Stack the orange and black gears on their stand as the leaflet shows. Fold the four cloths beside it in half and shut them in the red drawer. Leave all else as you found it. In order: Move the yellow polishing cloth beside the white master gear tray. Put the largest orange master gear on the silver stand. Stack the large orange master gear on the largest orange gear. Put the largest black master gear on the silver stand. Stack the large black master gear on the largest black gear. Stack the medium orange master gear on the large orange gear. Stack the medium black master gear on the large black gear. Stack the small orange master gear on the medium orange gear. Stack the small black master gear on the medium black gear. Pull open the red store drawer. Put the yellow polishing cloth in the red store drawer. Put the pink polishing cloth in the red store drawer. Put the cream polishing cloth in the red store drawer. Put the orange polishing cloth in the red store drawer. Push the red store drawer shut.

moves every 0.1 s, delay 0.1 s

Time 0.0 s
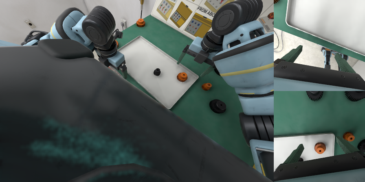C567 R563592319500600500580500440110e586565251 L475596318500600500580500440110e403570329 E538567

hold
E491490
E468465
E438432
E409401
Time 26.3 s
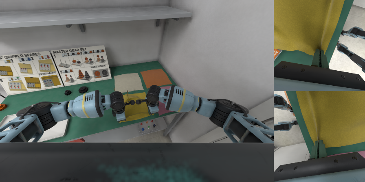C549 R523650330500600500474500596003e591585295 L476649319501600500526500403003e403586291 E500549

hold
R501504499
hold
hold
L499504499
hold
R501503500
hold
R501504499 L499503499
hold
R501503499
hold
hold
R501504500
hold
hold
R501503499 L499504499
hold
hold
R501504500 L499503499
hold
hold
hold
R501503500
L499504499
hold
hold
R501504500 L499503499
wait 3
R501503500 L499504499
hold
hold
R501504500 L499503499
hold
hold
R501503500
L499504499
hold
R501504500
L499503499
hold
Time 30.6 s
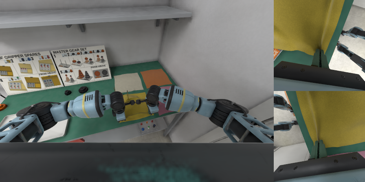C549 R523650330500600500474500596003e591585295 L476649319501600500526500403003e403586290 E500549

hold
hold
R501503500 L499504499
hold
L499503499
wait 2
R501501500 L499501499
R501499501 L499499500
R501494502 L499494502
R500489503 L499489503
R499485504 L499485504500500501500
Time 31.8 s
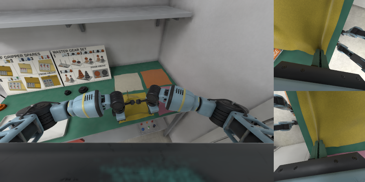C549 R523649330500600500474500596002e591585295 L475648319500600500526500403003e403585290 E500549

R499484505 L499484504
R499483505 L499483505
R499483505 L499484505
R498483506 L499484506
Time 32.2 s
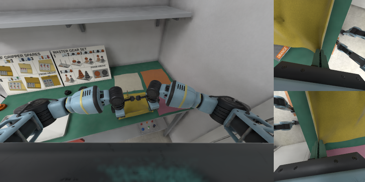C549 R523642332500600500474500596002e591582296 L475641321500600500526500403003e403582292 E500549

R498485507 L498484507
R498485508 L498485509
R498485509500501500500 L498486509
R497486510 L498486510
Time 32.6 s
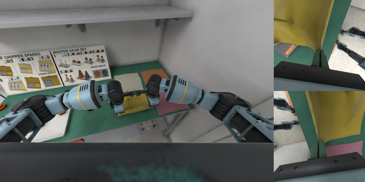C549 R522635335500600500474500596002e590579299 L474634324500600500526500403003e403579294 E500549

R497486511 L497486511
R497486511 L497486511
R498486511 L497486510
R497488509 L498487509
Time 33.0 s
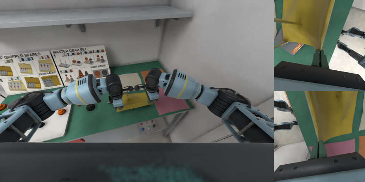C549 R521629339500600500475500597002e587575301 L473627328500600500526500403003e403576296 E500549

R498490507 L498490508
R498492506 L499493506
R499495504 L499496503
R500498502 L500498501
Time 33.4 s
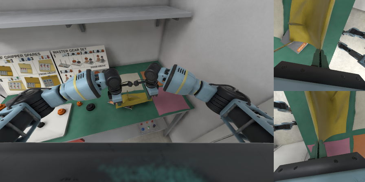C549 R520624343500600500474500597002e585573302 L472623332500600500526500403003e403573297 E500549

hold
hold
hold
hold
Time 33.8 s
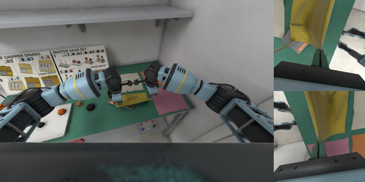C549 R519623343500600500474500597002e585572303 L472622332500600500526500403003e403573297 E500549

hold
R500500500 L500500501
R500499501 L499498502
R499497502 L499497502
R499496503 L499496503
R499495503 L499495503
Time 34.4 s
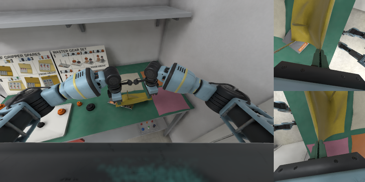C549 R519622344500600500474500597002e585572303 L472621333500600500526500403003e403573297 E500549

R499495503 L499495503
R499495503 L499495503
R499495503 L499495503
R499495503 L499495503
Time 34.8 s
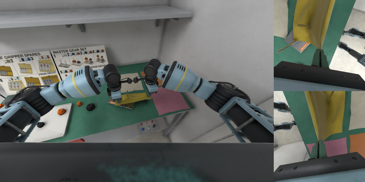C549 R519620345500600500474500597002e584571303 L472619334500600500526500403003e403571298 E500549

R499495503 L499496503
R499496503 L499496503
R499496503 L500495503
R499495503 L500495503
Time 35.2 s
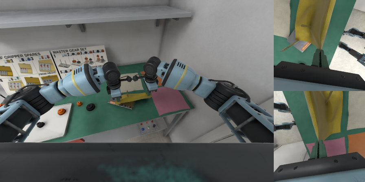C549 R518618347500600500474500597002e583570304 L471617335500600500526500403003e403570298 E500549

R499495503500499500500 L499495503
R499495503 L499495503
R499495503 L499495504
R499495503 L499495504
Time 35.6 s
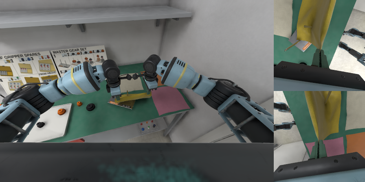C549 R518616348500600500474500596002e582568305 L471615337500600500526500403003e404569298 E500549

R499496503 L499495503
R499495503 L499495502
R499495503 L499495503
R499495503 L499496503
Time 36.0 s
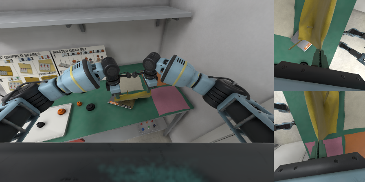C549 R518614349500600500474500596002e581567305 L471613338500600500526500403003e404568299 E500549

R499495503 L499496503
R499495503 L499495503
R500495502 L500494502
R500495502 L500494502
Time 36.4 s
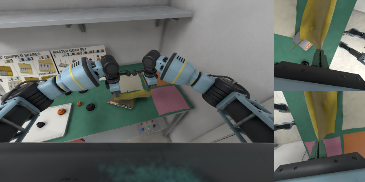C549 R517612351500600500474500596002e580566306 L470611339500600500526500403003e404567299 E500549

R499495502 L499495502
R499495502 L499495502
R499494501 L499495502
R500494501 L500494501e500493502
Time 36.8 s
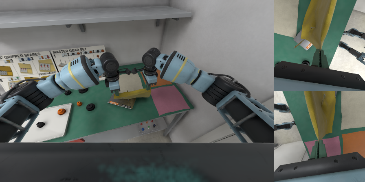C549 R517610351500600500474500596002e579565306 L470608340500600500526500403003e404566300 E500549

R500494501 L500494501
R500494502 L500494501
R499494502 L500495501
R500495501 L500495501
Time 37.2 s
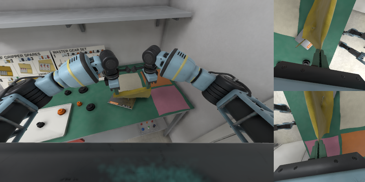C549 R517607352500600500474500596002e579563307 L470606340500600500526500403003e404564300 E500549

R500495501 L499494501
R500495501 L499494501
R500494501e500493501 L500494502
R500494501 L500494502
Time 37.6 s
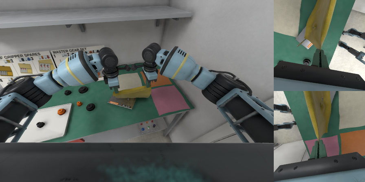C549 R517605352500600500474500596002e578562307 L470603341500600500526500403003e404562301 E500549

R500494501 L500494501
R499495501 L500495501
R499494501 L500494501
R500494501 L499494501
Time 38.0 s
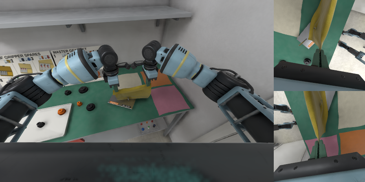C549 R516602353500600500474500596002e578560308 L470601342500600500526500403003e405561301 E500549

R500494501 L499495501
R500494501 L500495501
R500495501 L500495501
R500497501 L500496501e499492501
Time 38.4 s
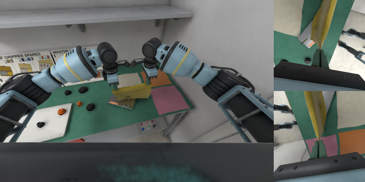C549 R516600353500600500474500596002e577559308 L470599342500600500526500403003e405560302 E500549

hold
R500499500
hold
hold
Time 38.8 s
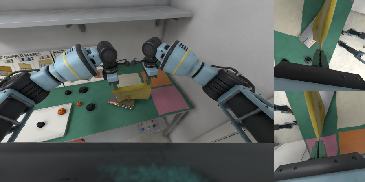C549 R516599354500600500474500596002e577558308 L470598342500600500526500403003e405558302 E500549

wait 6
R500499500 L500498500
R500497500 L500497500
R500495500 L500495500
R499495500 L500495500
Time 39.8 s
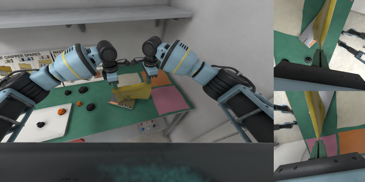C549 R517598354500600500474500596002e577558308 L469597342500600500526500403003e405558302 E500549

R499495500 L500494501
R500494501 L500494501
R500494501 L500494501
R500494500e501493501 L500494500e499493501
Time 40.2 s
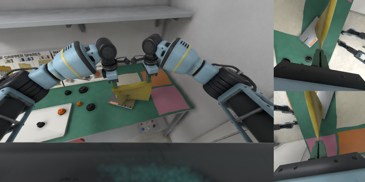C549 R516596354500600500474500596002e577557308 L469595342500600500526500403003e405557302 E500549

R500494500e501492501 L500494500e499491501
R500494501e501493501 L500494500e499492501
R500495501e500494501 L500495500e499494501
R500494500e500494501 L499495501e499495500
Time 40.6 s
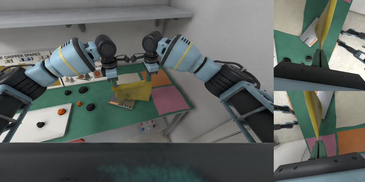C549 R516594354500600500474500596002e577554309 L470592342500600500526500403003e405554302 E500549

R500493500e500494500 L499493501e500494500
R500494500e500494500 L500494500e500494500
R500495501 L500495500e500495500
R500494501 L500494501
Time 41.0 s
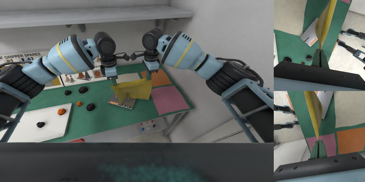C549 R516591354500600500474500596002e577551309 L469590343500600500526500403003e405551303 E500549

R500494500 L500494501
R500495500 L500494500
R499495500 L500494500
R499494501 L500494500
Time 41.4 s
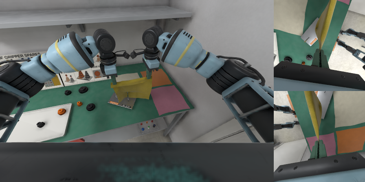C549 R516589354500600500474500596002e577550309 L469587343500600500526500403003e405550303 E500549

R500494501 L500495500
R500494500e501493501 L500494500e499492500
R500494500e501492500 L500494501e499491500
R501494500e501493500 L499494501e499493500
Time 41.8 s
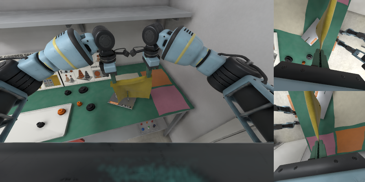C549 R516586354500600500474500596002e576548309 L469584343500600500526500403003e405548303 E500549

R500494500e500494500 L500494500e500494500
R500494501e500494500 L500495500e500494500
R499494501e499494500 L500494501e500493500
R500495500e500495500 L500494500e500494500
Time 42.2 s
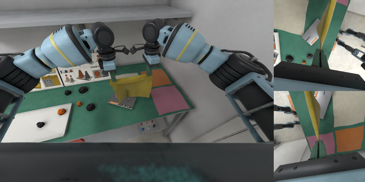C549 R516583355500600500474500596002e577545309 L469582343500600500526500403003e405545303 E500549

R500495500e500495500 L500494500e500494500
R500493501 L500494501e500494500
R500494501 L500495501e500494500
R500495501499500501500 L499495500e500494500
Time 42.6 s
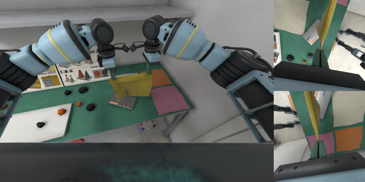C549 R516581355500600500474500596002e576543309 L469580343500600500526500403003e405542303 E500549

R500494500 L499494500e500494499
R500494500500500500500 L500494500e500494499
R500494500 L500494500e500494500
R500495501e500494500 L500495501e500495500
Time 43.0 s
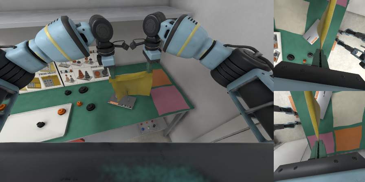C549 R516579355499600500474500596002e576541309 L469577343500600500526500403003e405540303 E500549

R500494501e500491500 L500494501501500500500e500494500
R500493501e500491499 L500493500
R500495500e499494499 L499495500
R500494500e499493499 L500494501
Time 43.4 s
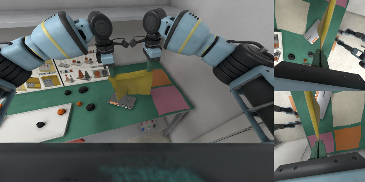C549 R516576355500600500474500596002e576539309 L469575343500600501526501403003e405537303 E500549

R500495500 L500495501
R500497500 L500497500
L500497500
hold
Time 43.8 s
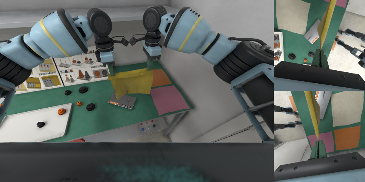C549 R516574355500600500474500596002e575537309 L469573344500600501526501403003e405536303 E500549

R500499500
hold
hold
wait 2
R500498500 L500498500
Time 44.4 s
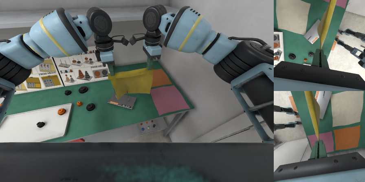C549 R516574355500600500474500596002e575537309 L469573344500600501526501403003e405536303 E500549

R500495499 L500495499
R500490498 L501490498e501490499
R501487497e501488499 L501487497e501483498
R501483497e502482497 L501483497e501483498
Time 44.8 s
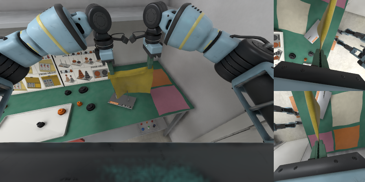C549 R516571355500600500474500596002e575535309 L469570343500600501526501403003e405534302 E500549

R501482496e501484497 L501482496499500500500e502487499
R501482496e500487498 L501482496e502485498
R501485497e500487497 L501485497e502483497
R501490498e500488497 L501490498e501487497
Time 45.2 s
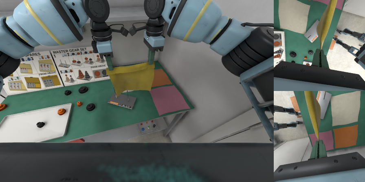C549 R516564353500600500474500596002e576529308 L470562341500600500526500403003e406527301 E500549

R500493499e500490498 L501493498
R500497499 L500497499
L500499500
hold
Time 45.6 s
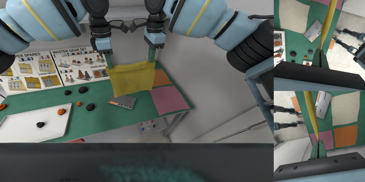C549 R517561352500600500474500596002e576525307 L470560341500600500526500403003e406524300 E500549

hold
hold
hold
hold
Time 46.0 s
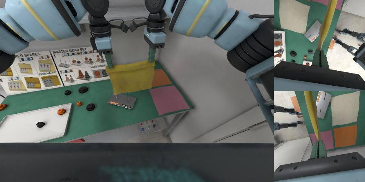C549 R517561352499600500474500597002e576525307 L470559341500600500526500403003e406524300 E500549

hold
hold
hold
hold
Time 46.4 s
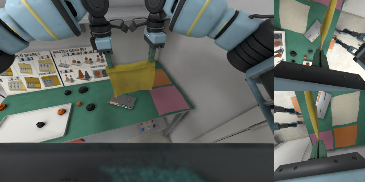C549 R517561352500600500474500596002e576525307 L470559341500600500526500403003e406524300 E500549

hold
hold
hold
hold
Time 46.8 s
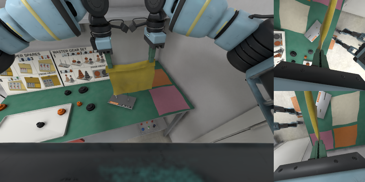C549 R516561352500600500474500596002e576525307 L470560341500600500526500403003e406524300 E500549

hold
hold
hold
hold
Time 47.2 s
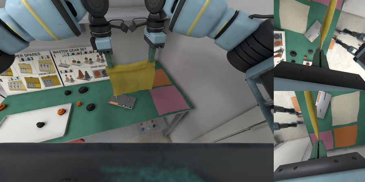C549 R516561352500600500474500596002e576525307 L470560341500600500526500403003e406524300 E500549

hold
hold
hold
hold
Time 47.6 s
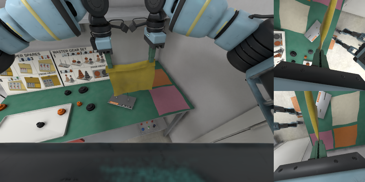C549 R516561352500600500474500596002e576525307 L470560341500600500526500403003e406524300 E500549

hold
hold
hold
hold
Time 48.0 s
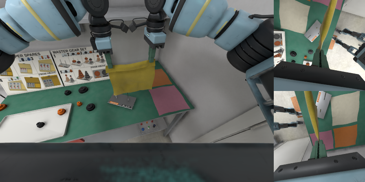C549 R517561352500600500474500596002e576525307 L470559341500600500526500403003e406524300 E500549

hold
hold
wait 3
B500501500
B500503501
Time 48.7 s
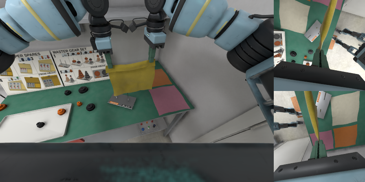C549 R517561352500600500474500596002e576525307 L470560341500600500526500403003e406524300 E500549

B500504501
B500506502
B500509502
B500511503
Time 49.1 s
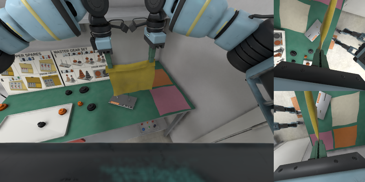C549 R516561352499600500474500596002e576525307 L470559341500600500526500403003e406524300 E500549

B500513504
B499515504
B499516504
R500500500 B499518505
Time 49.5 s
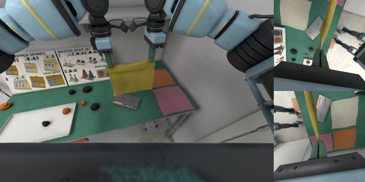C549 R516561352499600500474500596002e576525306 L470560341500600500526500403003e406524300 E500549

B500520506
B500522506
B500524506
B499526507
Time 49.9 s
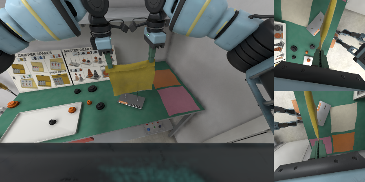C549 R517561353499600500474500596002e576525307 L470559341500600500526500403003e406524300 E500549

B499528508
B499529508
B499530508
B499531509
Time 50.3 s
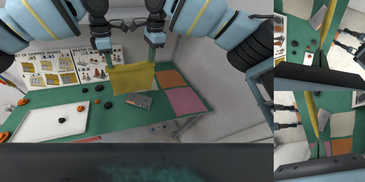C549 R517561353499600500474500596002e576525307 L470559341500600500526500403003e406524301 E500549

B499533509
B499534509
B499536510
B499537510
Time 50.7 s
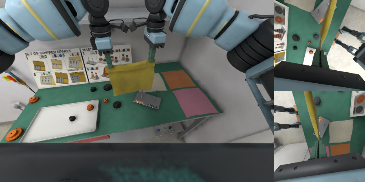C549 R517561353499600500474500596002e576525307 L470559341500600500526500403003e406524300 E500549

B499537510
B499537510
B499539511
B499540511
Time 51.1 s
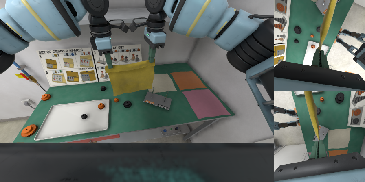C549 R517561353500600500474500597002e576525307 L470560341500600500526500403003e406524300 E500549

B499540511
B499541511
B499541511
B499541511
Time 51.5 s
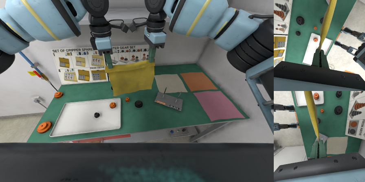C549 R517561353500600500474500597002e576525307 L470560341500600500526500403003e406524300 E500549

B499541511
B498541512
B498541512
B499541511
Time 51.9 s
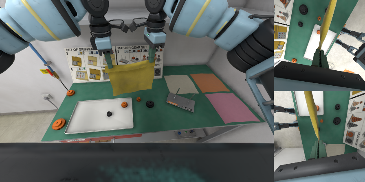C549 R517561353500600500474500596002e576525306 L470560341500600500526500403003e406524300 E500549

B499540511
B499540511
B499540511
B499539510
